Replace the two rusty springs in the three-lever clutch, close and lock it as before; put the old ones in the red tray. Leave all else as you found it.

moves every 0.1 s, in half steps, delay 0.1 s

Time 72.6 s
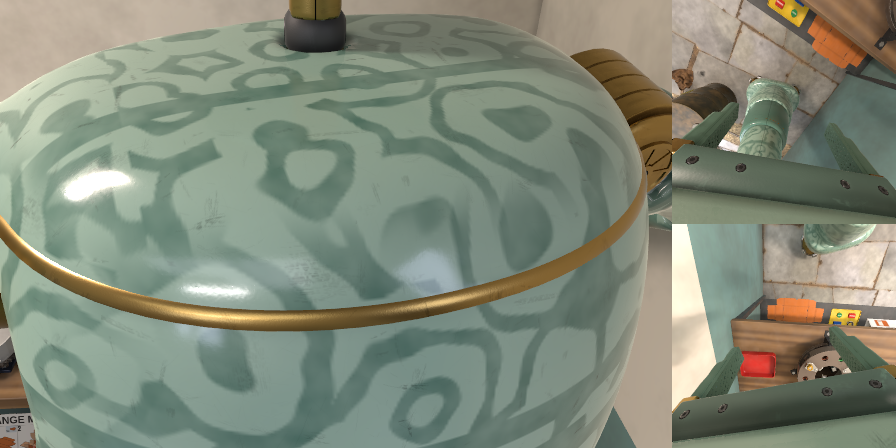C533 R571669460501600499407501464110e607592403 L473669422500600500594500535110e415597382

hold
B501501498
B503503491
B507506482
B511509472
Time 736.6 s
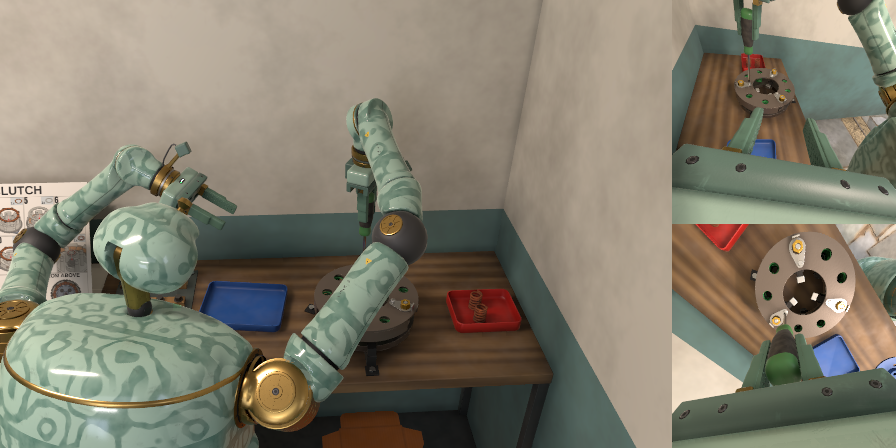C533 R519684535500600498440499420029e528650468 L448677524587542476474500404053e344698526

R501502497498608501500
R501504497499608498500
R501504496500608500500
R501504497500610500500
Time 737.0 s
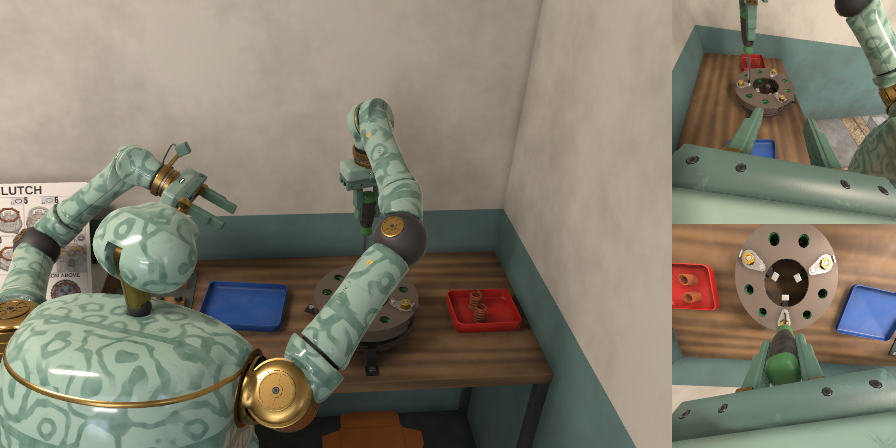C533 R519684535500600498403499475029e528651468 L448677524587542476474500404053e344698526

R501502497498600501500
R501498497498554501500
R499492498500498500500
R497492499500446500500
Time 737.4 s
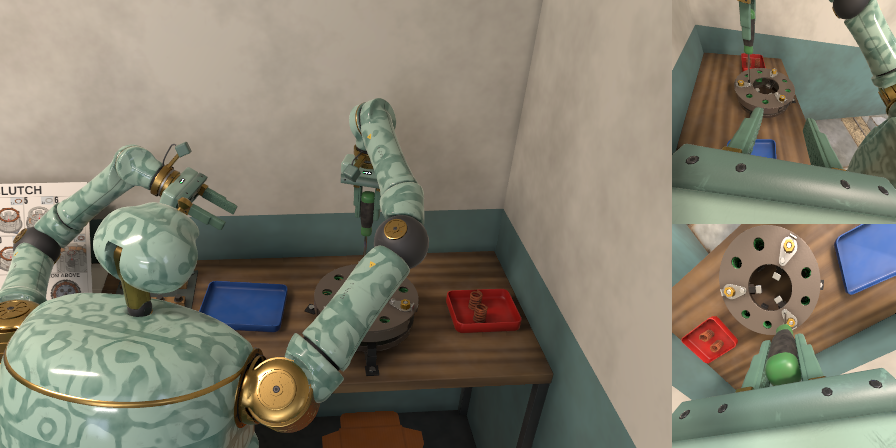C533 R520684535499600497404499526029e529652469 L448677524587542476474500404053e344698526

R495494497500410500500 L499498498
R497496499500394500500
R499498498500392500500
R499498498500392500500
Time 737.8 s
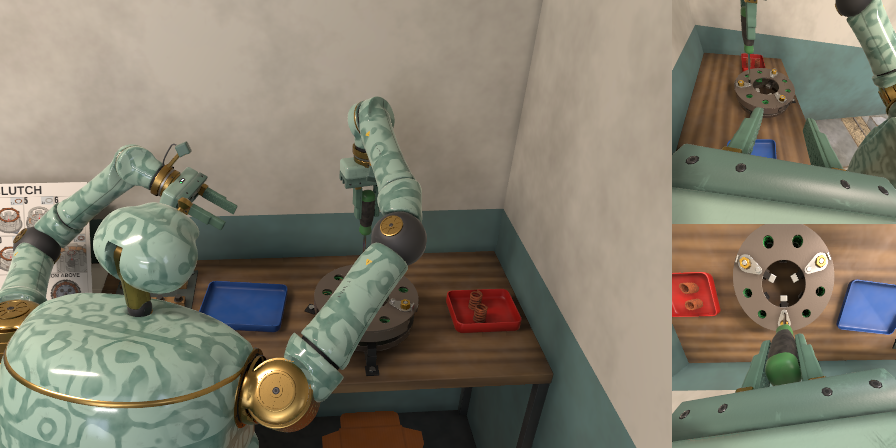C533 R519683535500600497407499464029e528650468 L448677524587542476474500404053e344698526

R497498499500392500500
R499498498500392500500
R499498498502392499500
R499498498502392499500
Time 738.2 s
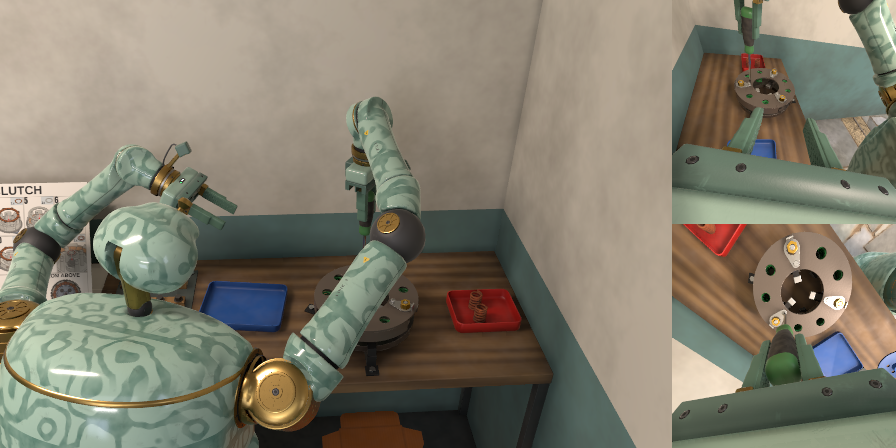C533 R519683535501600498460498408029e527649468 L448677524587542476474500404053e344698526

R499498498500392500500
R499498498500392500500
R500498500500392500500
R501498497500392500500
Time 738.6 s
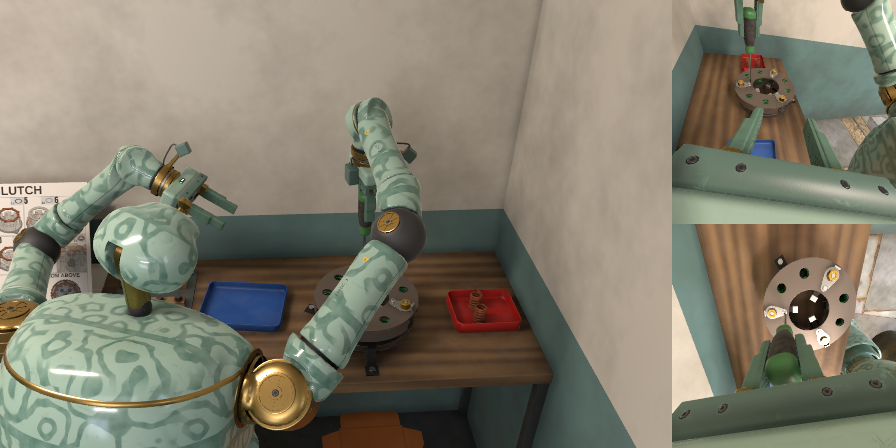C533 R519683535501600499536499407029e527647466 L448677524587542476474500404053e344698526

R499498498500392500500
R499500498500392500500
R499500498500398500500
R499500498500434500500
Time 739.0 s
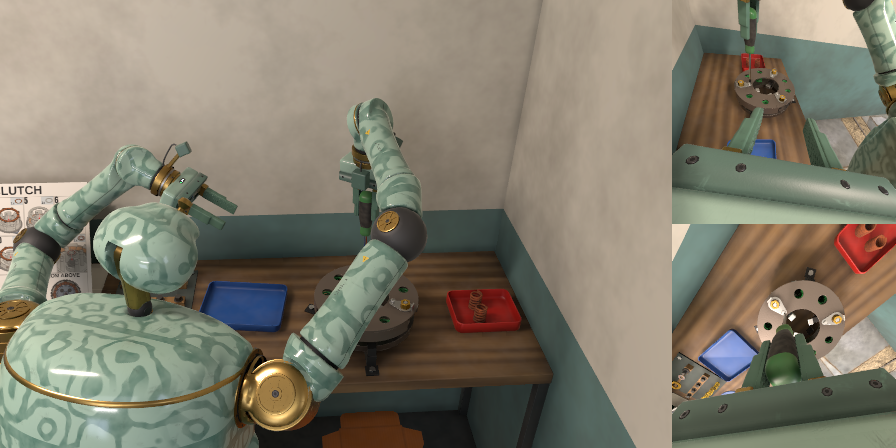C533 R519683535500600500591500459029e527646465 L448677524587542476474500404053e344698526

R497502499
R496502499
R491502499
R489502499501500502500
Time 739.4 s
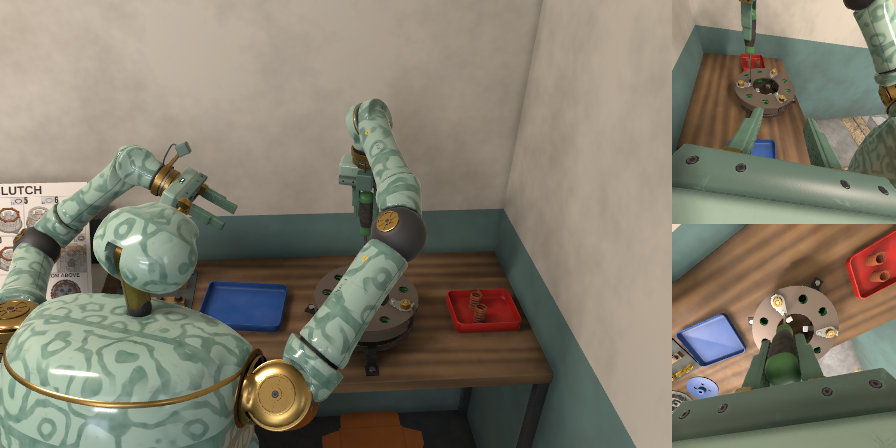C533 R519683535501600500597499478029e527646465 L448677524587542476474500404053e344698526

R489502499
R498504501
R506506500
hold
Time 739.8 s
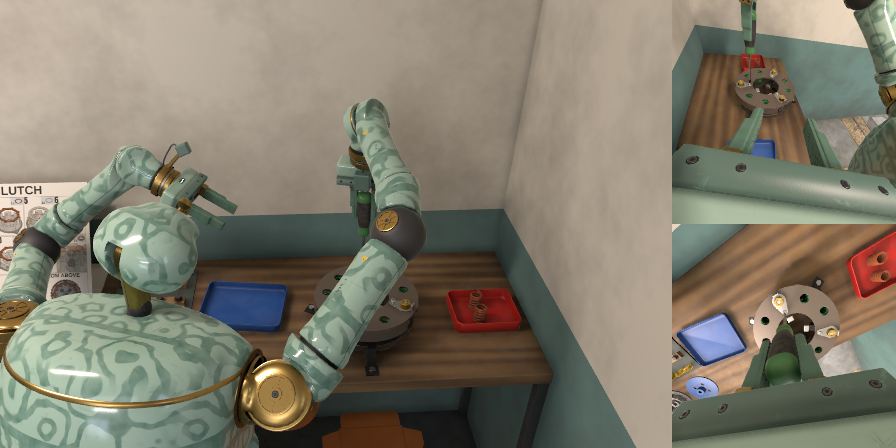C533 R518683535501600500598499478029e527646465 L448677524587542476474500404053e344698526

hold
hold
R502502499500546500500
R503502501500590500500
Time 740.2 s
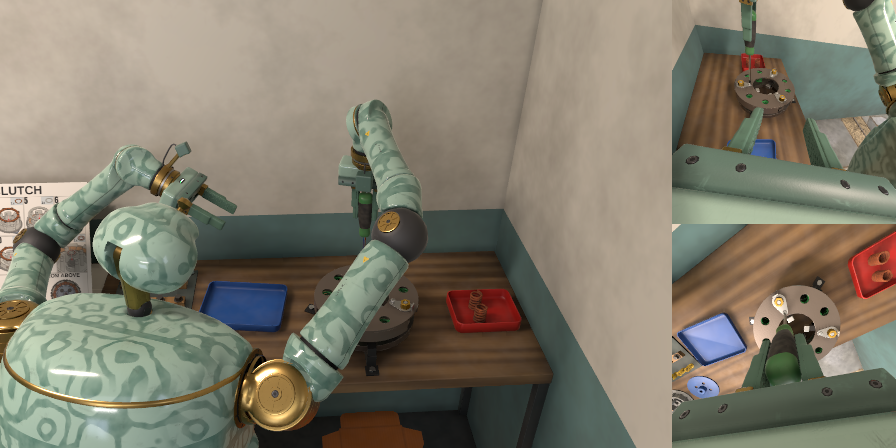C533 R519684535500600500597500475029e528646465 L448677524587542476474500403053e344698526

R503502501500610500500
R501504502500612500500
R503504501500614500500
R503504501500614500500
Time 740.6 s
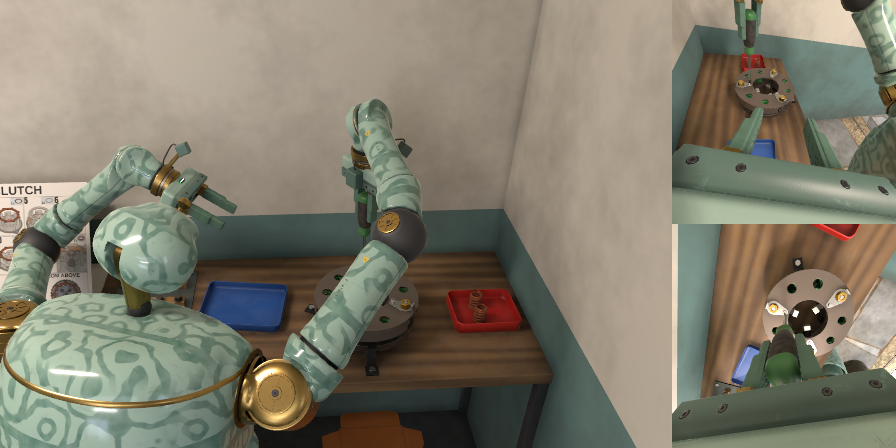C533 R519684535500600500552500415029e528647466 L448677524587542476474500404053e344698526

R503504501500614500500
R503504501499612498500
R502504499499612498500
R504504499500614500500
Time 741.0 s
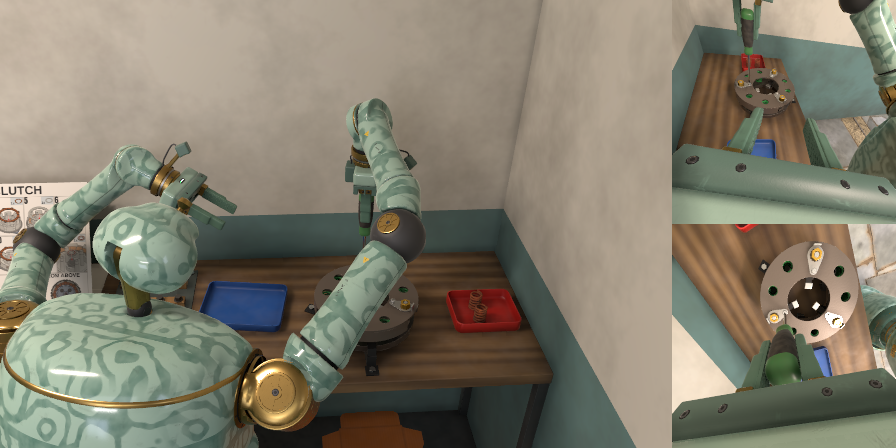C533 R519684536501600499475499403029e527648467 L448677524587542476474500404053e344698526

R504504499500614500500
R504504499498614501500
R501504497497614499500
R501504497497614499500
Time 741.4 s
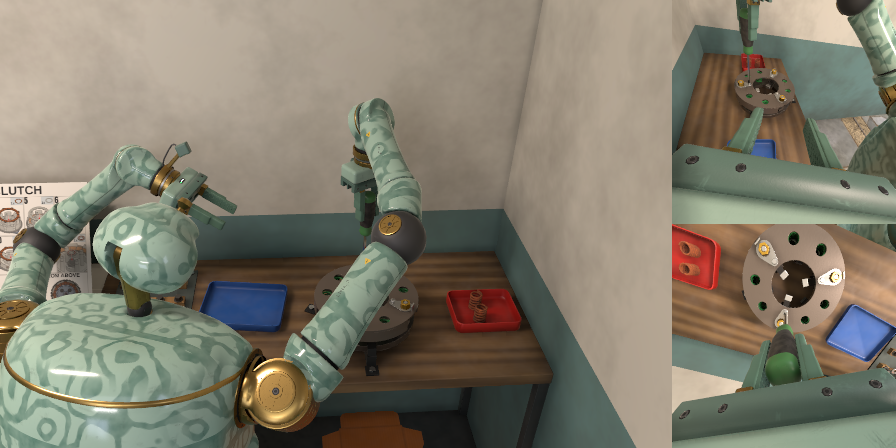C533 R520684536500600498413498451029e528650468 L448677524587542476474500404053e344698526

R503504495498612501500
R503502495498604501500
R501498497498556501500
R499492498498500501500
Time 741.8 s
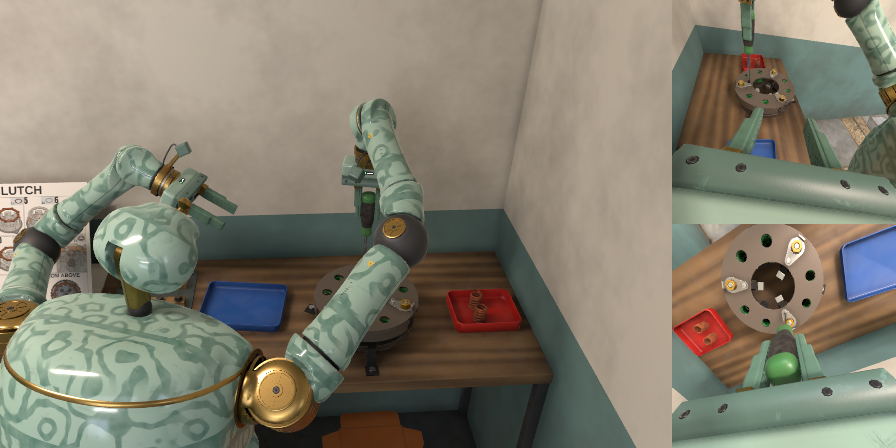C533 R520684535498600497402499522029e529651469 L448677524587542476474500404053e344698526

R500492500500446500500
R502494499502412499500
R501498502502396499500
R499498503500392500500
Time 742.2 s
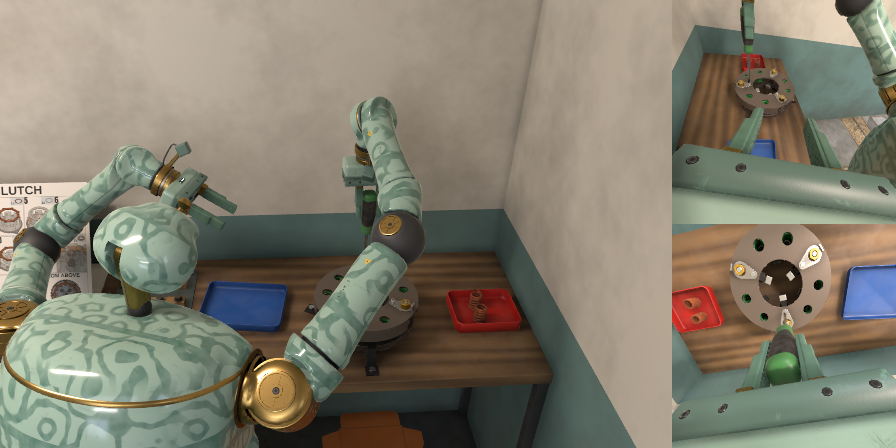C533 R520683535499600497402498479029e528650469 L448677524587542476474500404053e344698526

R496498501500392500500
R498498501502392499500
R497498499502392499500
R497498499500392500500
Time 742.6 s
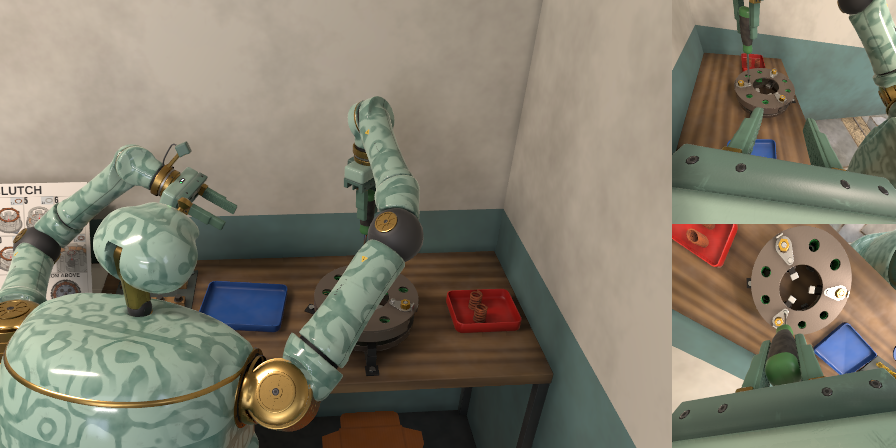C533 R520683536500600498446498416029e526649468 L448677524587542476474500404053e344698526

R496498499500392500500
R496498499500392500500
R495498497502390499500
R496498495502390499500
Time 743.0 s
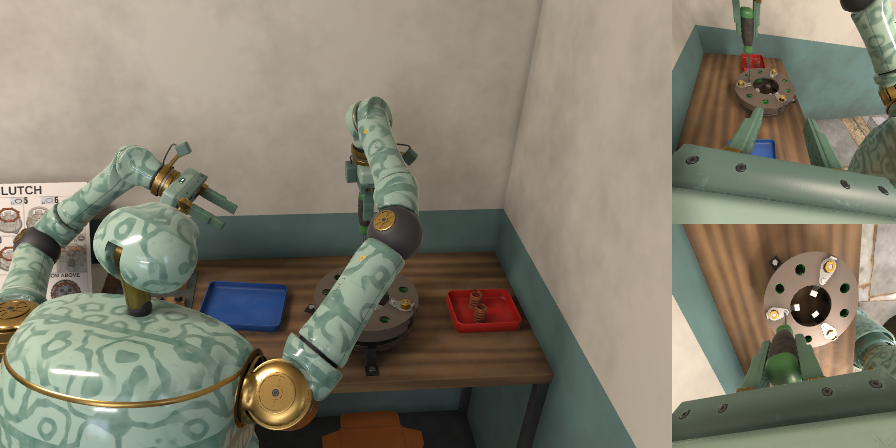C533 R519683536501600499521499402029e526647468 L448677524587542476474500404053e344698526

R498498494500392500500
R499498496500392500500
R497498497501392502500
R496500495500400500500
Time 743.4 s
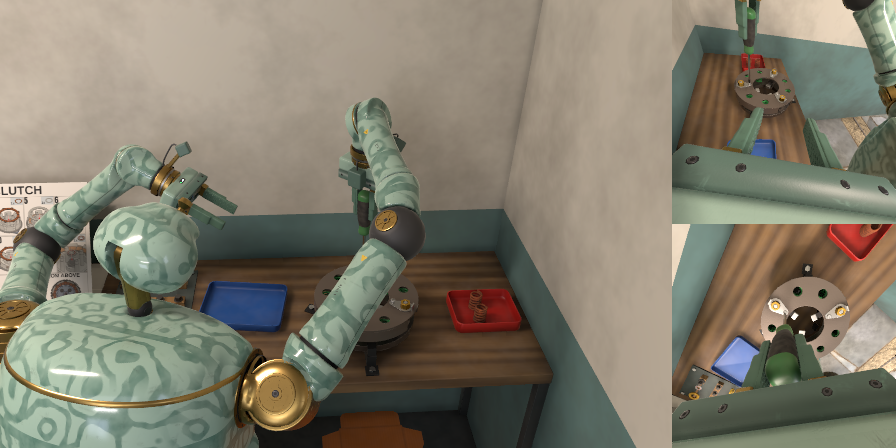C533 R519683536500600500584500446029e527646466 L448677524587542476474500404053e344698526

R499502496500436500500
R501502497500474500500
R506502498
R508502499
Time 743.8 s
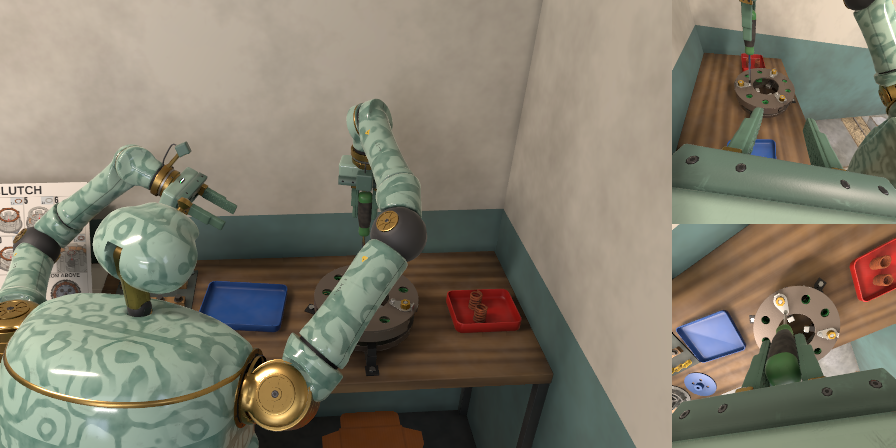C533 R518683535499600501598501482029e527646465 L448677524587542476474500404053e344698526

R510502499
R510502499
R504504499
R496506499
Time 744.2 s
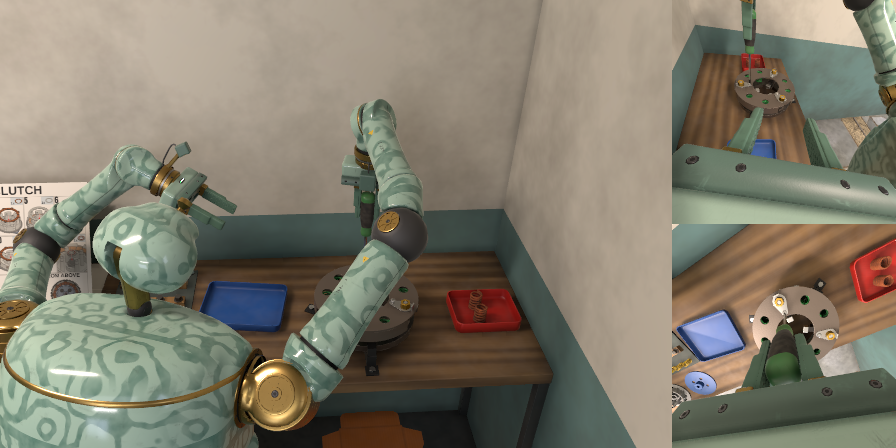C533 R520683535498600500598502482029e528646465 L448677524587542476474500403053e344698526

hold
hold
hold
R500502500500546500500
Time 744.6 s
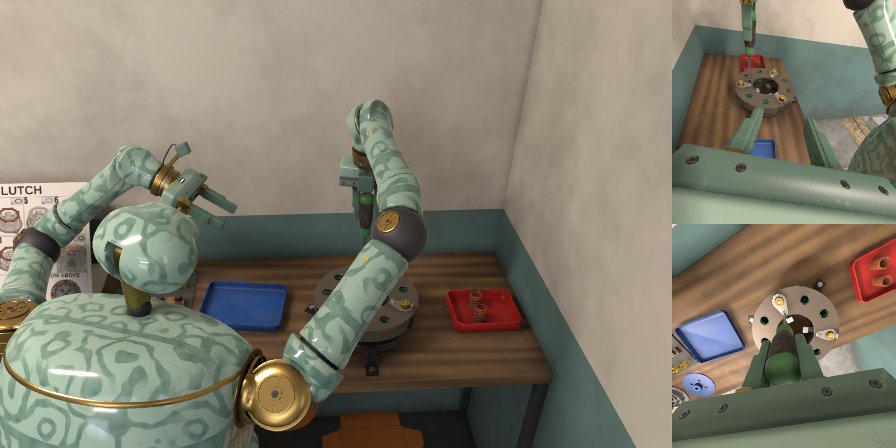C533 R519684535499600500598501482029e528646465 L448677524587542476474500404053e344698526

R500502500500592500500
R500502500500612500500
R502502499500614500500
R502502499500614500500
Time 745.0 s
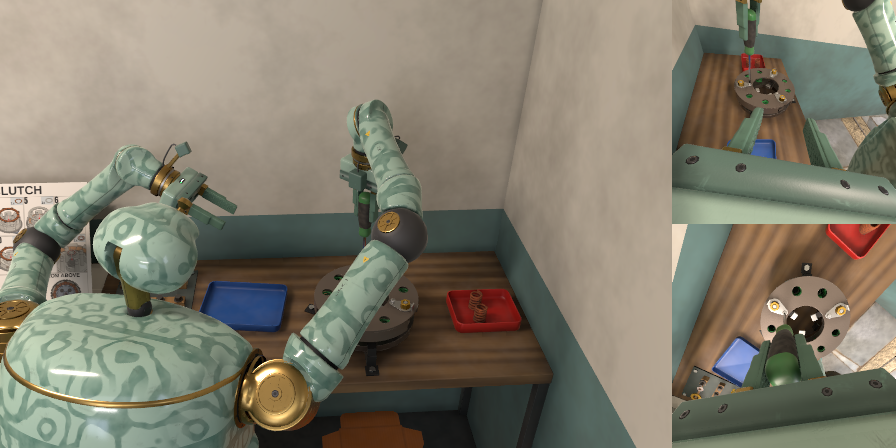C533 R519684535500600500563500423029e528647466 L448677524587542476474500404053e344698526

R503502501499616498500
R503502501499616498500
R502502499499614498500
R502502499500614500500
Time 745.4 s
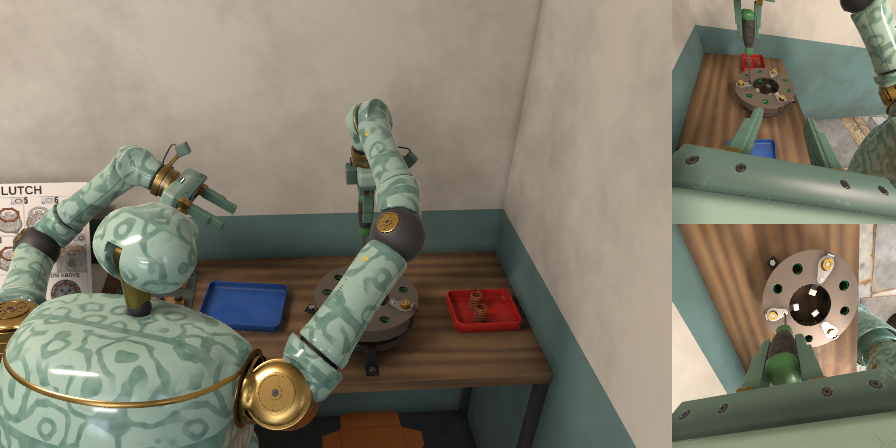C533 R519684536501600499497499400029e527648467 L448677524587542476474500403053e344698526

R502502499500616500500
R502502499499616498500
R501502497497614499500
R503502497500614500500
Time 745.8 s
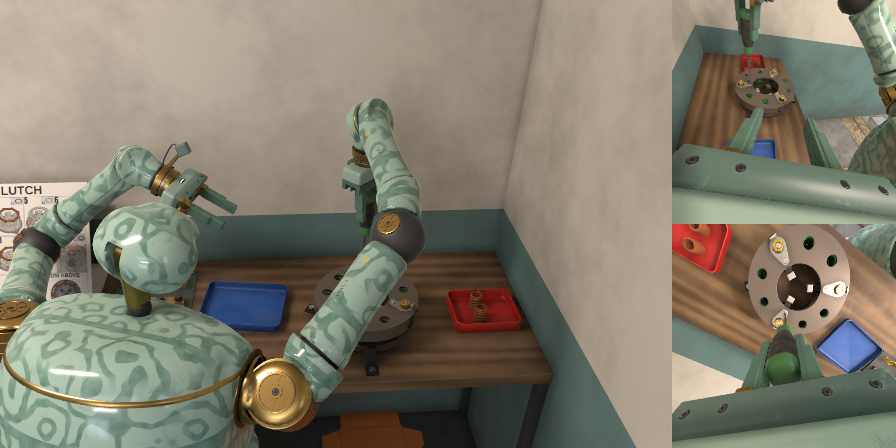C533 R519684536500600498425499433029e527649468 L448677524587542476474500404053e344698526

R503502497500616500500
R501502497498616501500
R501502497498606501500e507516508
R499496498499556498500
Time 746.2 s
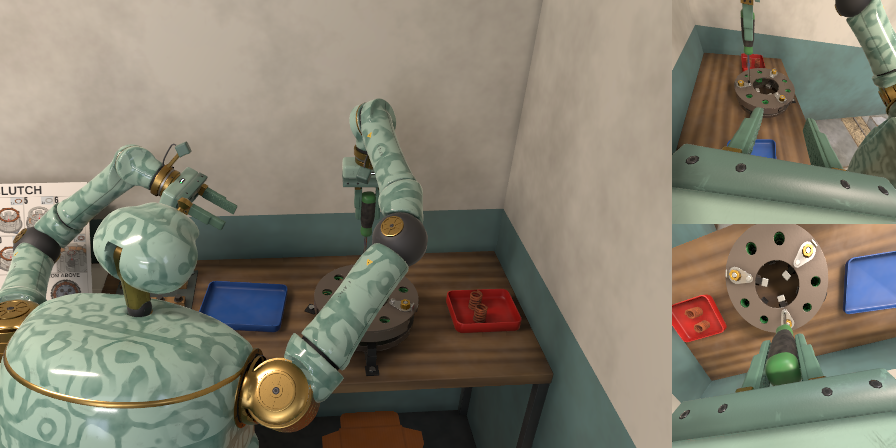C533 R520684535499600497401499516029e529651469 L448677524587542476474500403053e344698526

R499492498500500500500
R499490498500446500500
R497494497500412500500
R495498497500396500500
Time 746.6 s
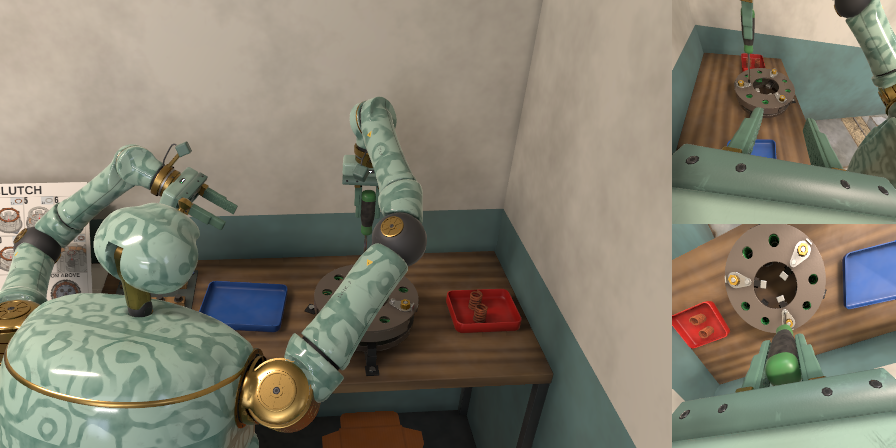C533 R520683535499600497400499498029e528651469 L448677524587542476474500404053e344698527

R497498499500392500500
R499498498502392499500
R499498498502392499500
R501498497500392500500
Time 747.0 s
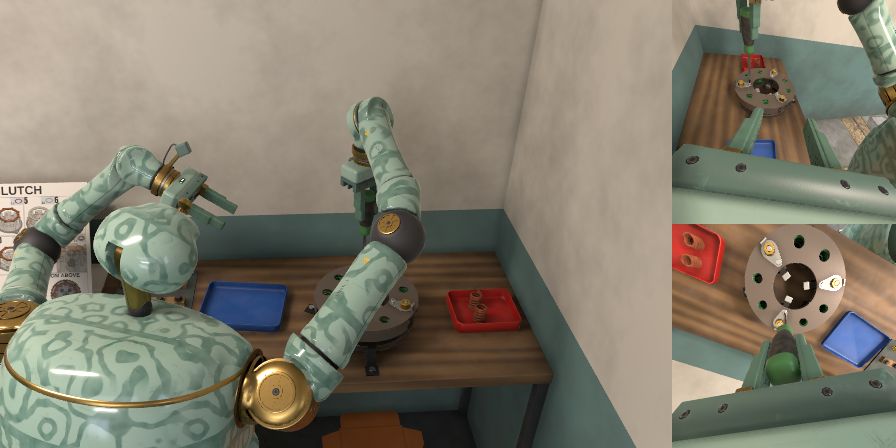C533 R519683535501600498430499428029e527649468 L448677524587542476474500404053e344698527

R499498498500392500500
R499498498500392500500
R499498498500390500500
R500498500500390500500
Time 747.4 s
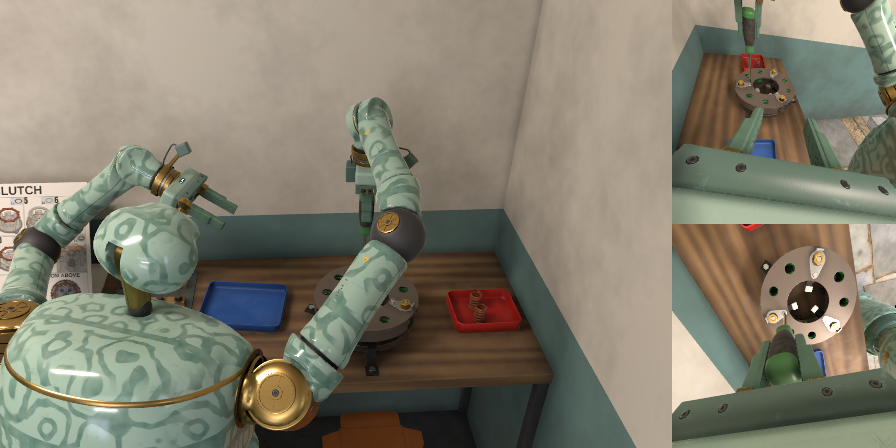C533 R519683535501600498502498400029e527648467 L448677524587542476474500404053e344698527

R500498500500392500500
R499498498501392502500
R499498498503392501500
R501500497502392499500
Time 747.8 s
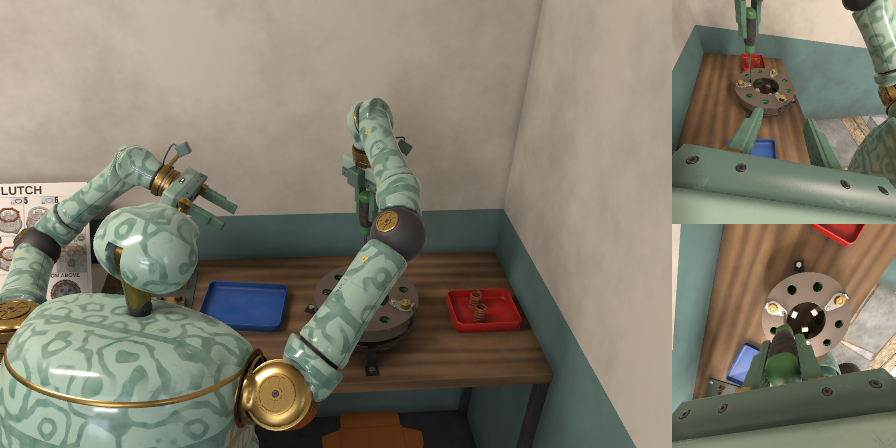C533 R519683535500600500572500431029e527647466 L448677524587542476474500404053e344698527

R501500497500400500500
R499500498500436500500
R496502499500474500500
R493500498
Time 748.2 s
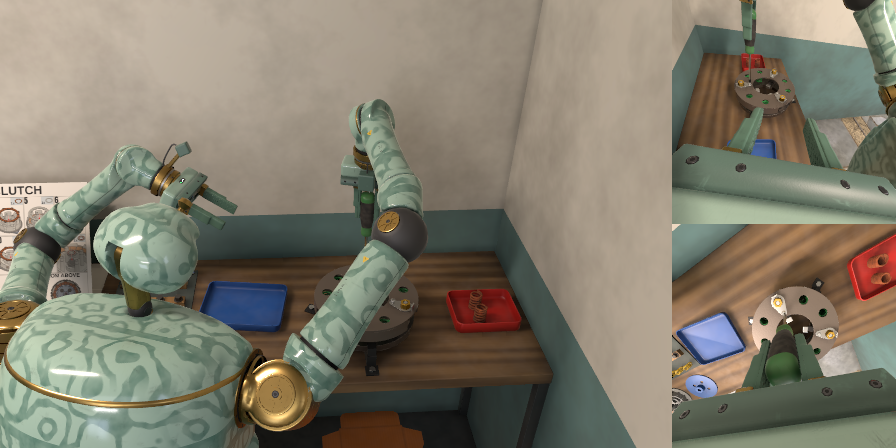C533 R520683535499600501598501481029e528646465 L448677524587542476474500404053e344698527

R491502499
R491502499
R491502499
R497504499
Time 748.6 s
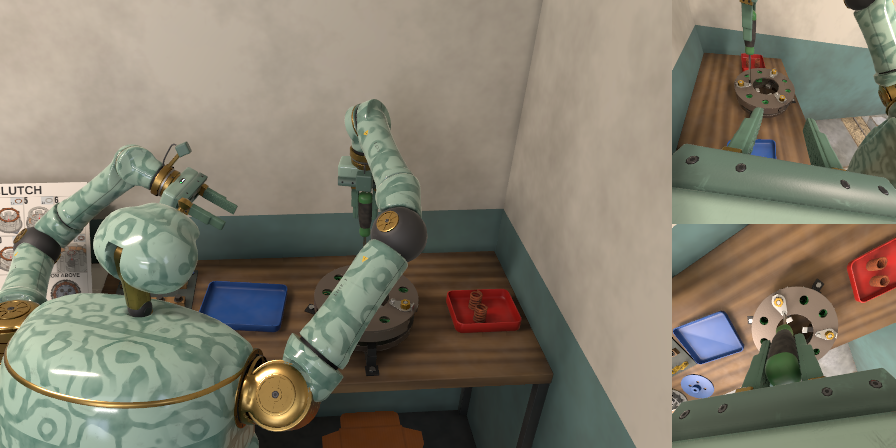C533 R519683535501600501598499482029e527646465 L448677524587542476474500404053e344698527

R504506499
hold
R504502499
hold
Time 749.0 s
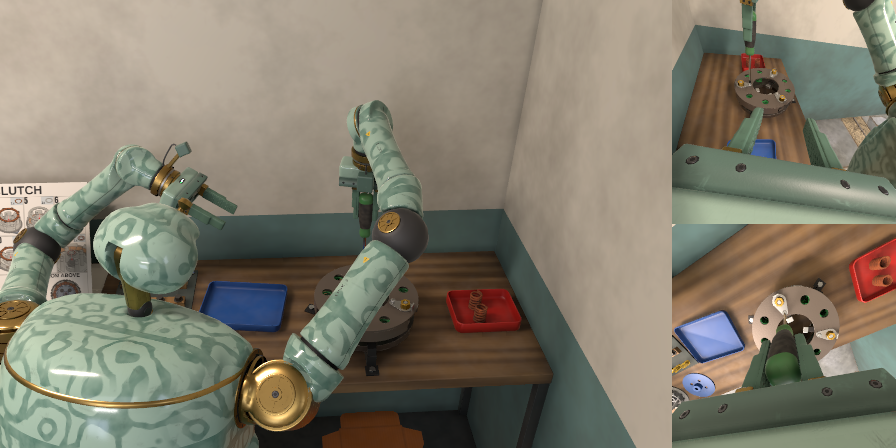C533 R519684535499600501598501482029e528646465 L448677524587542476474500403053e344698526

hold
R500502500500546500500
R501502502500592500500
R501502502500612500500
R503502501500614500500
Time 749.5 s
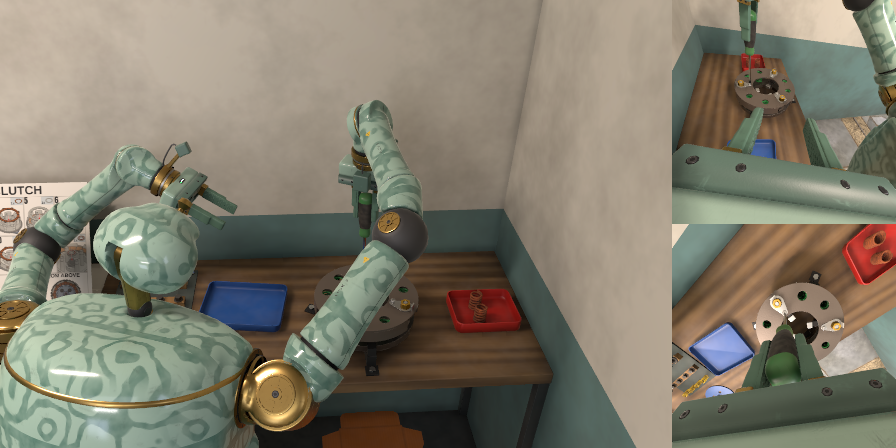C533 R519684535500600500588500453029e528647465 L448677524587542476474500404053e344698526

R503502501500614500500
R502502499500614500500
R502502499499614498500
R502502499499614498500
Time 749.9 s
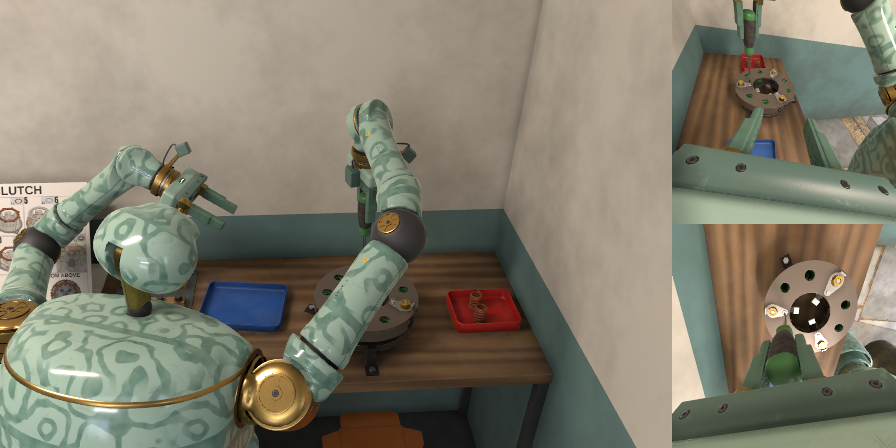C533 R519684535500600499527499404029e527648466 L448677524587542476474500404053e344698527

R502502499499616498500
R504502499499616498500
R504502499500614500500
R504502499498614501500
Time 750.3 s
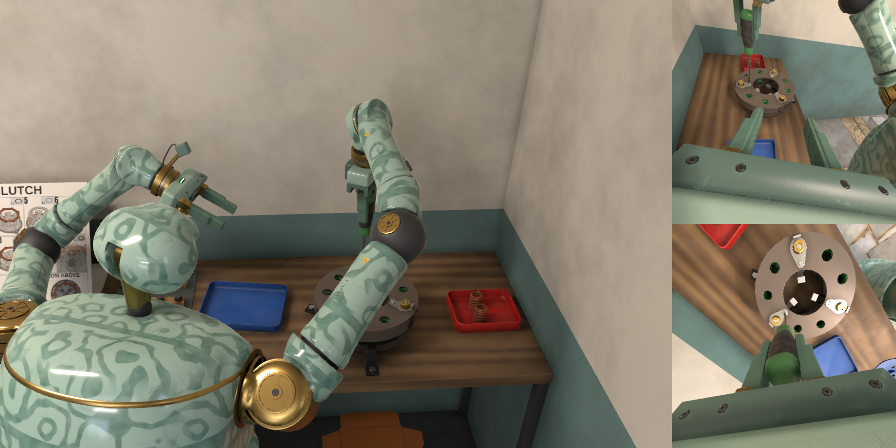C533 R519684536501600498449499414029e527649467 L448677524587542476474500404053e344698527

R503502497497614499500
R501502497497616499500
R501502496499616498500
R503502495500606500500
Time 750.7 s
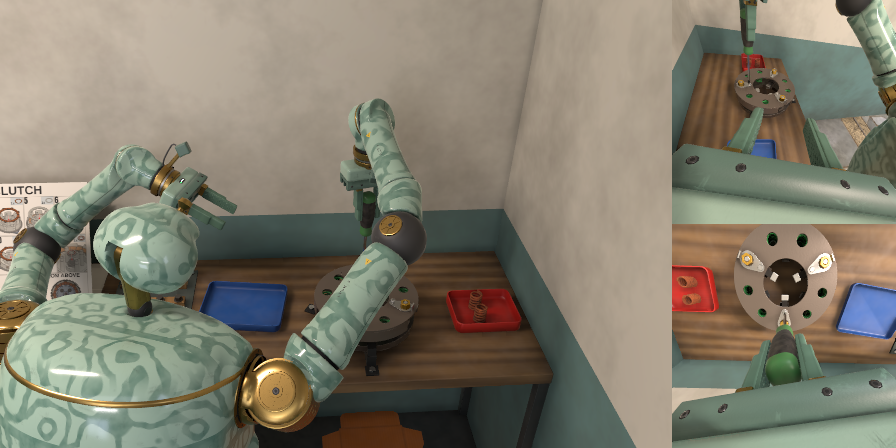C533 R520684536499600497402499478029e528650468 L448677524587542476474500404053e344698527

R503496495498558501500
R501492497498500501500
R502490499499446498500
R502494499499410498500
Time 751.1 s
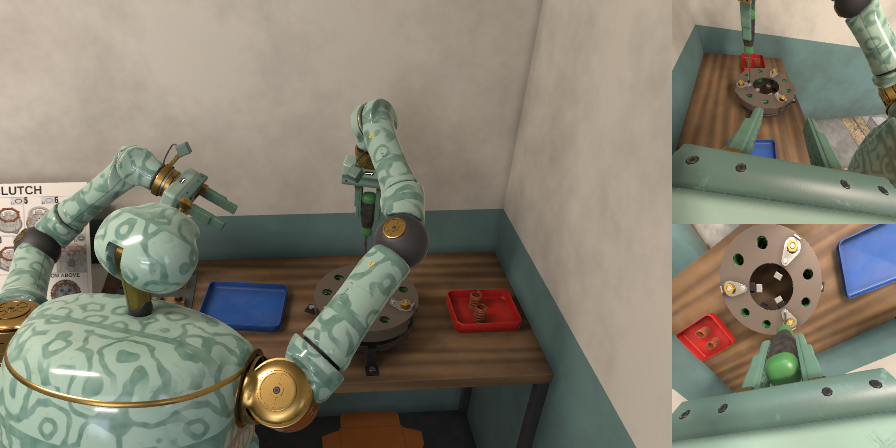C533 R520683535498600497401499514029e528651468 L448677525587542476474500404053e344698527

R501498502500394500500
R499498503500392500500
R496498501502392499500
R496498499502392499500
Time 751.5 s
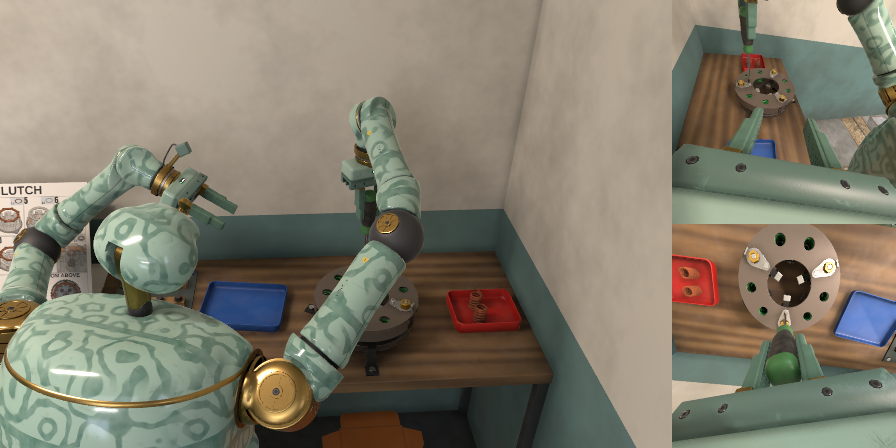C533 R520683536500600497413498451029e527649469 L448677524587542476474500404053e344698527

R497498499500392500500
R497498499500392500500
R496498499500392500500
R496498499500392500500
